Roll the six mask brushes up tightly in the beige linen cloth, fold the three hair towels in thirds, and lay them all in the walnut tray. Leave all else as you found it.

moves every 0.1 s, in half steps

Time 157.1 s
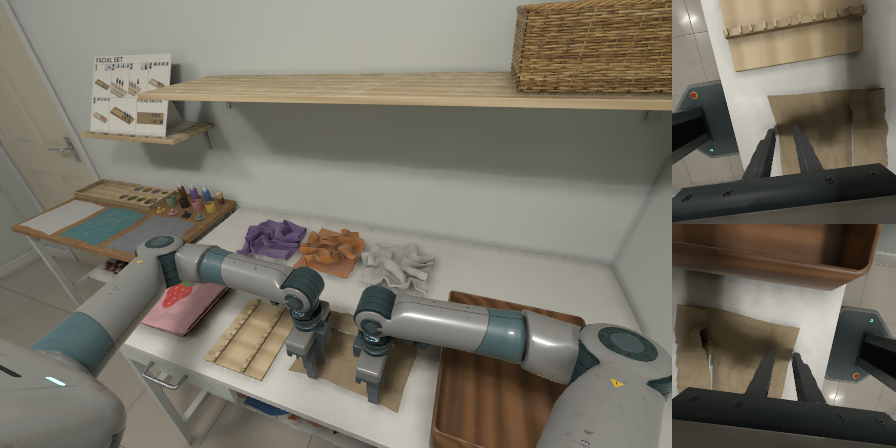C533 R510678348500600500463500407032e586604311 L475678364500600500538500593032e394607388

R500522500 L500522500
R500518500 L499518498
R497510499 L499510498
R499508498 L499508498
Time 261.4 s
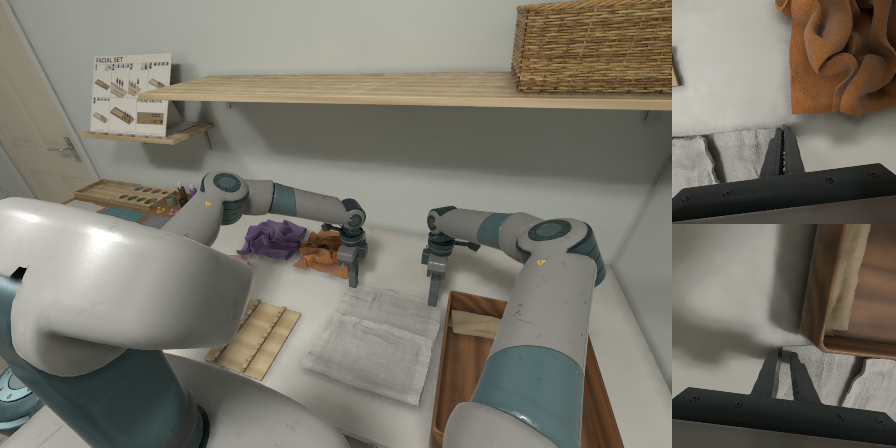C533 R559681416496599489463488408023e581583346 L501681438500600500537500593003e429580408

R496500491500500500495
R496500491
R496500491500500500495
R496500491
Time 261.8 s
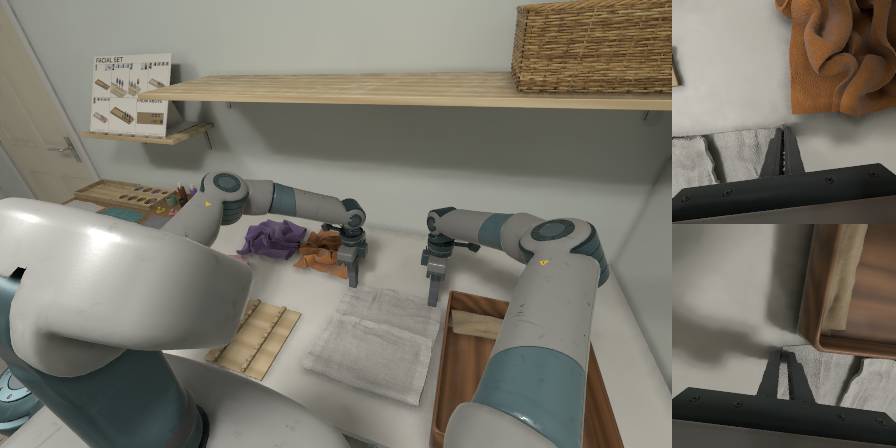C533 R559681415496599489463488408014e582582346 L501681438500600500537500593003e429580408

R496502491500500500495
R496502489
R495502487500500500497
hold
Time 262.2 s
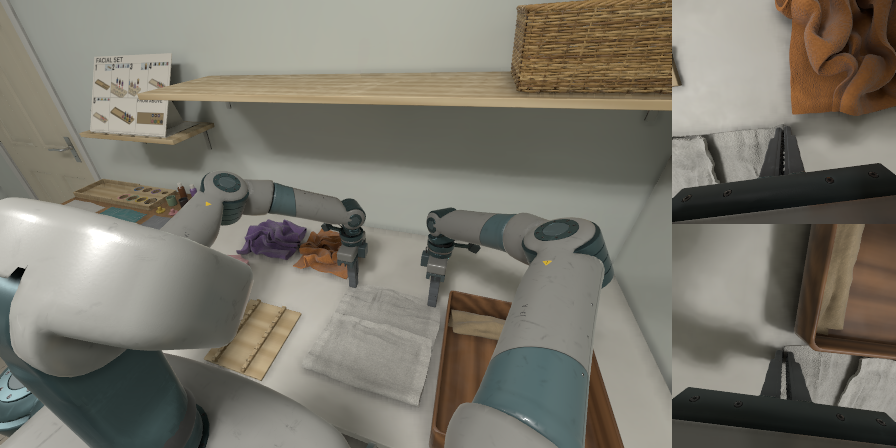C533 R558681414496599489463488408007e583582345 L501681438500600500537500593003e429580408

R496502491500500500497
hold
hold
hold
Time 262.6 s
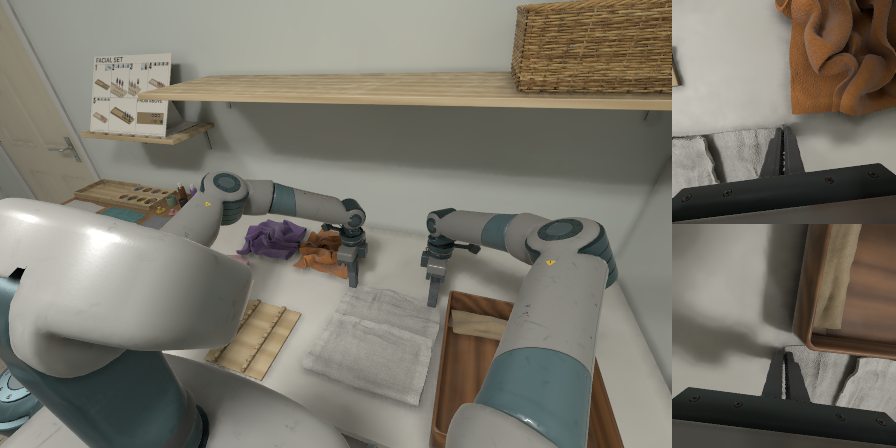C533 R558681413496599489463488408006e583581345 L501681438500600500537500593003e429580408

R499490496500500500497 L498492494
R498476494e496486501 L496476491498500501500
R496460491 L492460486496500501500e495478498
R495448487 L490448480494500502500e494468496
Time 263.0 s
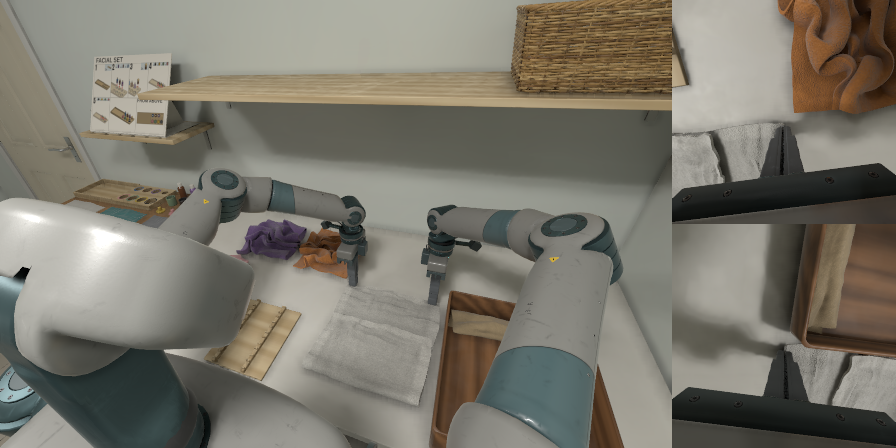C533 R558677413495599489463488408003e584579344 L501677436500600499537501593002e428578408

R494438483501500497500 L486438475494500502500
R491434478 L487434471494500502500
R490432474 L485432467494500502500
R487434471502500499500 L485434465493500503500
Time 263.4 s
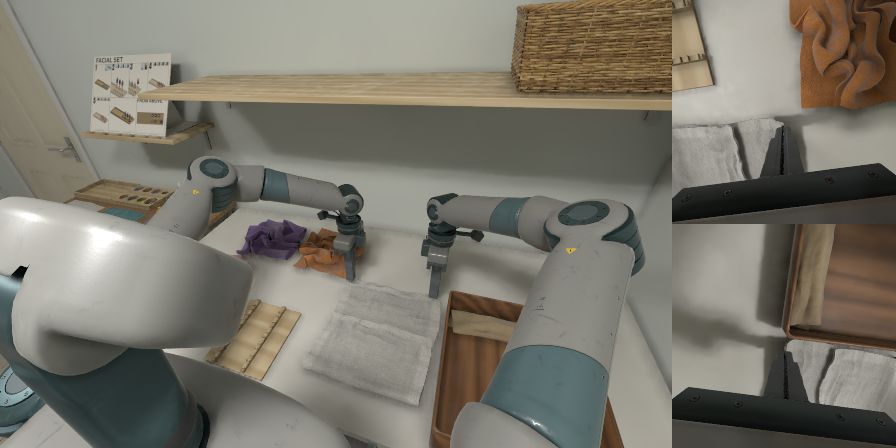C533 R557668410497599490463490408003e586572341 L499668433499600497537504593002e425571407

R487438471 L485438465
R488444468502500499500e510462477 L485444465493500503500e487468494
R489452470e507466480 L487450466
R489460472502500499500 L487460471
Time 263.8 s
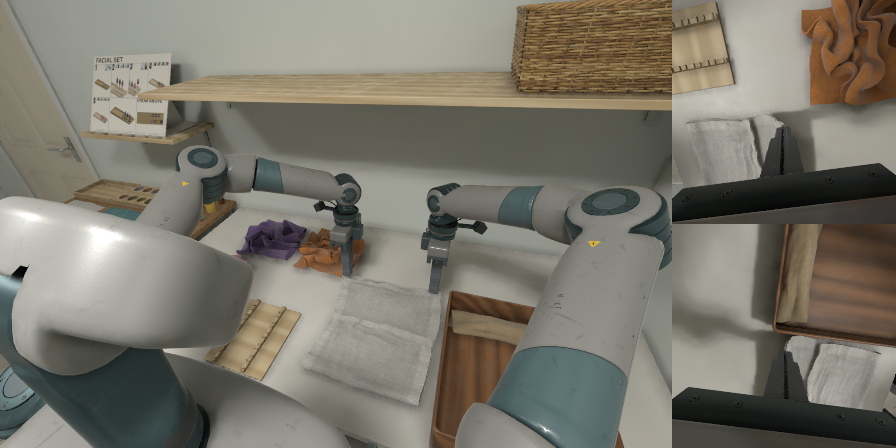C533 R555658405497600492463491407003e588564336 L497658427497600493537507593002e422564406

R493474481 L490474480496500501500
L494486490
R497494497
hold
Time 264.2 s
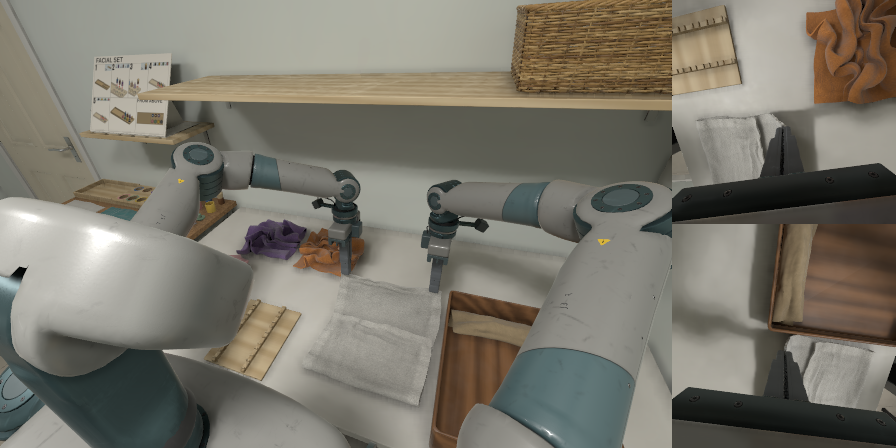C533 R554656403497600492463491407003e589562334 L496656425497600492537509593002e420562406

hold
hold
hold
R492488486504500499500 L495488487506500498500
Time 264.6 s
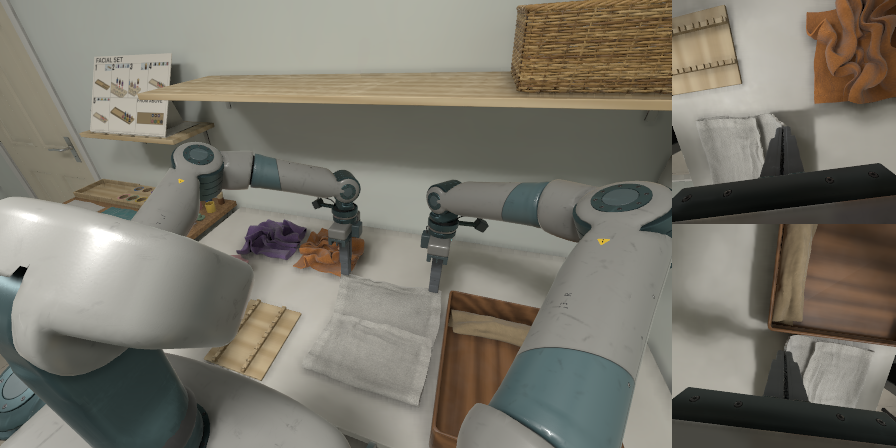C533 R554656403497600492463491407003e589562334 L496656425497600492537509593002e420562406

R488478475509500496500 L489478476509500496500
R483466461515500494500 L484466463515500494500
R479458450519500493500 L480458452519500493500
R474458444521500492500e519450450 L477458445521502492500e459440482
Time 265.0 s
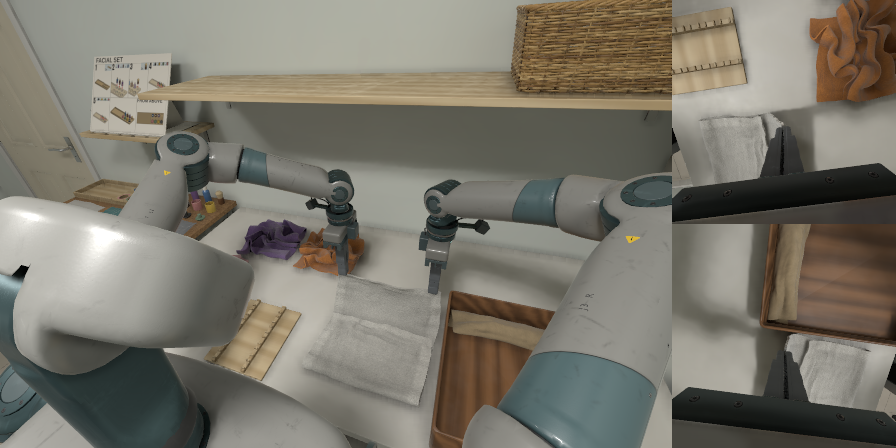C533 R552651397501600500463501407003e592557328 L494651419500600501537499593002e415556404

R472460438521500492500e517448449 L475460439521500492500e459438477
R467466431519500493500e513452450 L472466432518500491500e465440475
R467472425515500494500e513460455 L468472427514500492500
R465482419509500496500e511468462 L466482421509500496500
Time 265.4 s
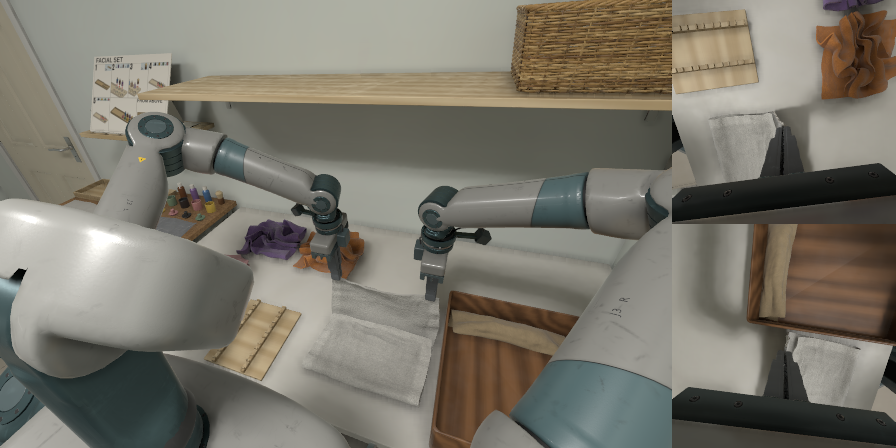C533 R547645386505599511463512408003e595548319 L489645408505599511537488592002e409545400

R463492414506500498500 L464492417
R461506408 L462506412502500499500
R458518402 L460518406
R458528402 L457528403
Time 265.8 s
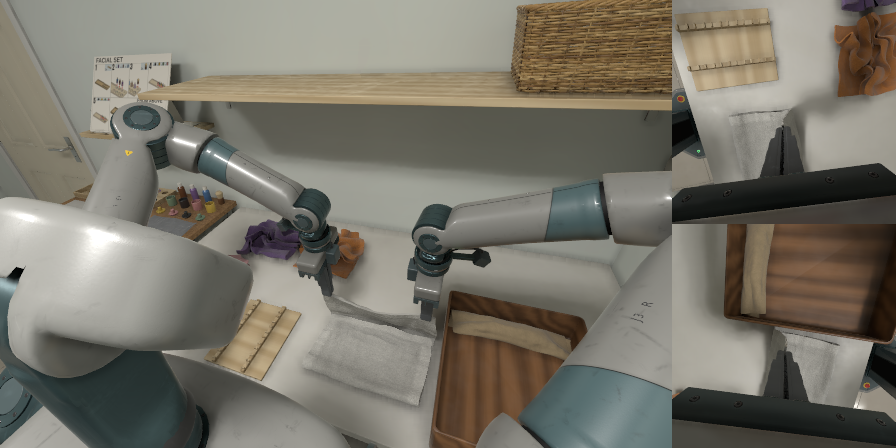C533 R540646371506599513463514408003e597544314 L483647394506599513537486592002e406540398

R460534406e500502500 L458534407e509494495
R463540414 L463540414
R466544423498500501500 L466544423
R471548434496500501500 L471548434496500501500
